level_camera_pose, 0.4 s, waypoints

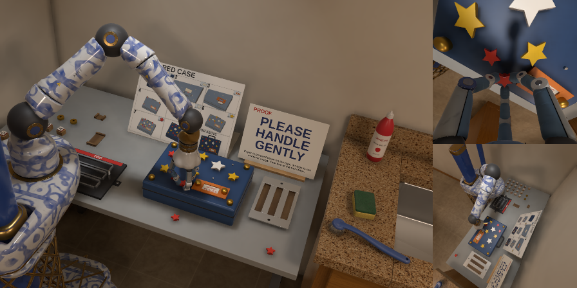R -8 1113 1151, -3 100 -4, 97 2 -25, 19, tips 0 -18 146, 15 8 146, -16 9 147. Base. Camera 1215, 6 63 77, 100 -9 0
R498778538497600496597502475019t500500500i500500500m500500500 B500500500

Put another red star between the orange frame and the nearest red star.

R498779538497600496597502475004t500503499i496496498m504497499
